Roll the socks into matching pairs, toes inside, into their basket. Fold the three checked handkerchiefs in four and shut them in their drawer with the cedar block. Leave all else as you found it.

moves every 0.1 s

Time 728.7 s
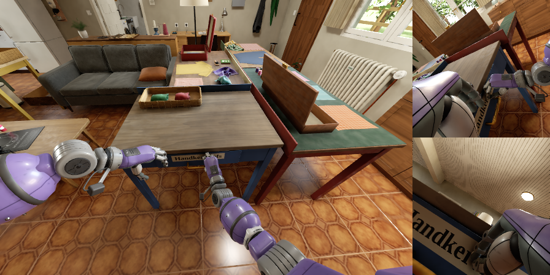C545 R499649358478554581486416552000t515541624i524550625m506548624r490541560e544607250 L455608315513598511425518437060t515491625i521416625m504416625r487415622e381555241 E495545

hold
R500500503
hold
hold
R499500504
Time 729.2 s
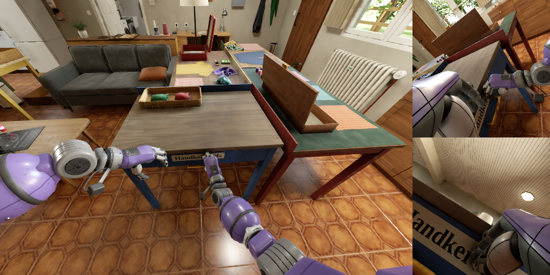C545 R499649358478554581486416552000t515541624i524550625m506548624r490541560e544607251 L455608315513598511425518437060t515491625i521416625m504416625r487415622e381555241 E495545

R499500506
R499500506
hold
hold
R501499497
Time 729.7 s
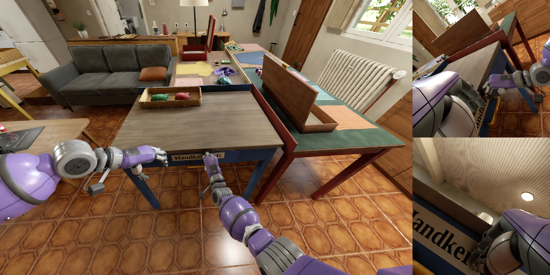C545 R499649359478554581486416552000t515541624i523549625m506547623r490541560e544606252 L455608315513598511425518437060t515491625i521416625m504416625r487415622e381555241 E495545

R502498489498499500500
R503497484
R504497481499500499500
R504497481499500499500e508504479
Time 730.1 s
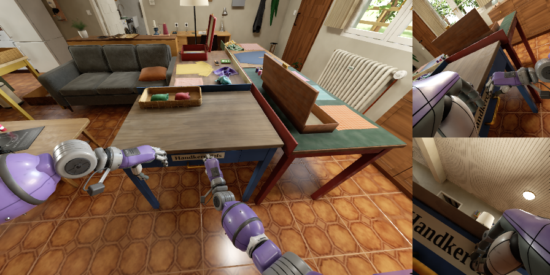C545 R500648353478556580485417554000t515541624i524550625m506550625r490541560e546609243 L455608315513598511425518437060t515491625i521416625m504416625r487415622e381555241 E495545

R503497482
R503497482499500500500
R503498483m500499500
R502498490
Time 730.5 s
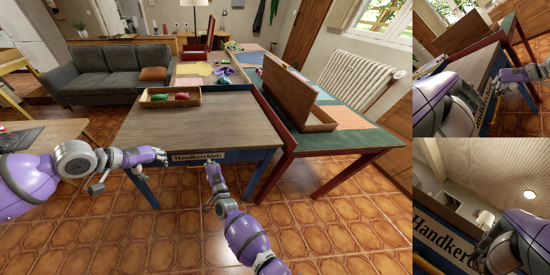C545 R502647345478557579485418555000t515541624i524550625m506550625r490541560e549610234 L455608315513598511425518437060t515491625i521416625m504416625r487415622e381555241 E495545

R501499497500500500500
hold
hold
R507495492499499500500
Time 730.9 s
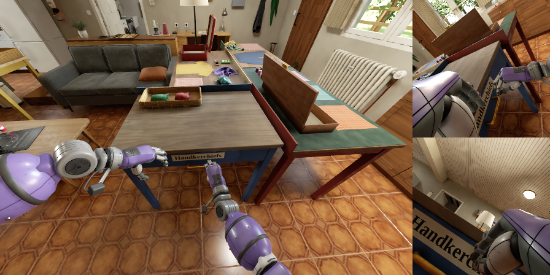C545 R502647344478557579485418555000t515541624i524550625m506550625r490541560e549610233 L455608315513598511425517437060t515491625i521416625m504416625r487415622e381555240 E495545

R514489485497499499500t500491501i501509502m501511502r500500502
R518486482497498499500t500471502i503528503m501528503r500499504
R518485482497498499500t500458501i501539501m500539501r500499505
R517486482497499499500t500464499i499534498m500535498r500499504
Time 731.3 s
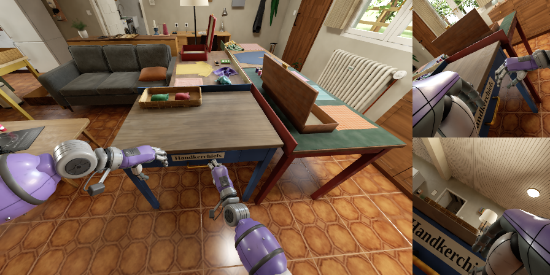C545 R509641337477561576482421559041t515518626i526574628m507574628r490540564e555610223 L455608315514598511425518437060t515491625i521416625m504416625r487415622e381555241 E495545

R517486482497499499500i498522497
R518486482497498499500t499493499m500510499
R518486483497498499500m500503500
R517486483497498499500
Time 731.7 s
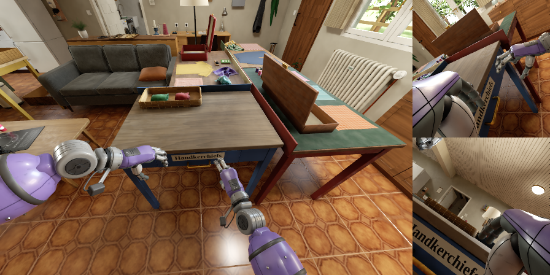C545 R516635329477565572480424562083t515498624i524596625m506596625r490540566e560608212 L455608315514598511425518437060t515491625i521416625m504416625r487415622e381555241 E495545

R517487482497499499500
R517486482497499499500
R517486483497498499500
R517487483497498499500
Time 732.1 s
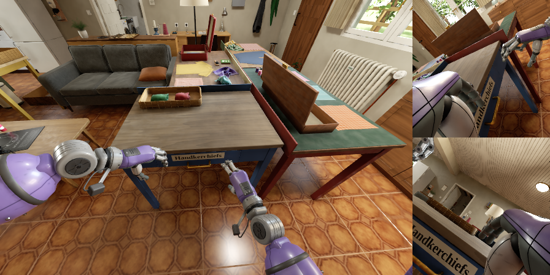C545 R524629321476569568477428565083t514498625i524596625m506596625r490540566e565604203 L455608315514598511425518437060t515491625i521416625m504416625r487415622e381555241 E495545

R516488484498499500500
R509492490499499500500
hold
hold
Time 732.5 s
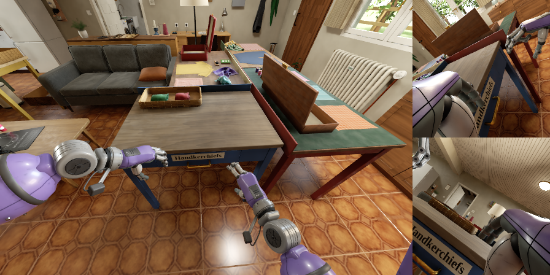C545 R528626316475571566475429566083t514498625i524596625m506596625r490540566e570602199 L455608315513598511425518437060t515491625i521416625m504416625r487415622e381555241 E495545

hold
hold
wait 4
R501500500
hold
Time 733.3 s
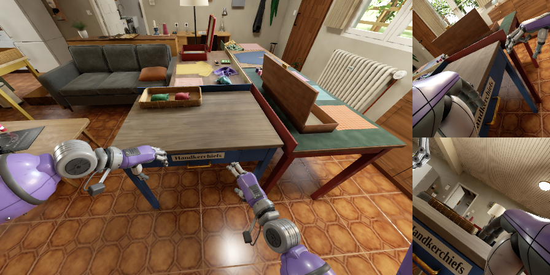C545 R528626316475570567475429566083t514498625i524596625m506596625r490540566e570602199 L455608315513598511425517437060t515491625i521416625m504416625r487415622e381555241 E495545

hold
hold
hold
hold
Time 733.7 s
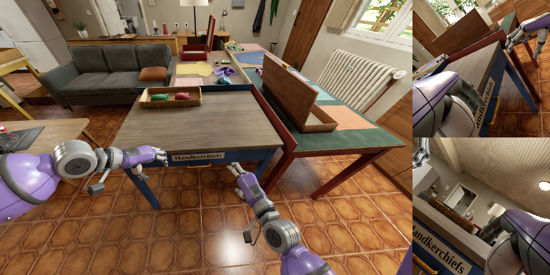C545 R528626316475571567475429566083t514498625i524596625m506596625r490540566e570602199 L455608315513598511425517437060t515491625i521416625m504416625r487415622e381555241 E495545

hold
hold
hold
hold
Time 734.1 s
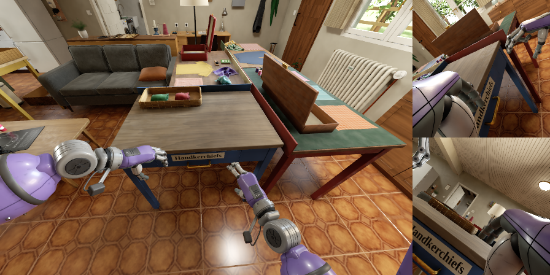C545 R528626316475571566475429566083t514498625i524596625m506596625r490540566e570602199 L455608315513598511425517437060t515491625i521416625m504416625r487415622e381555241 E495545

done
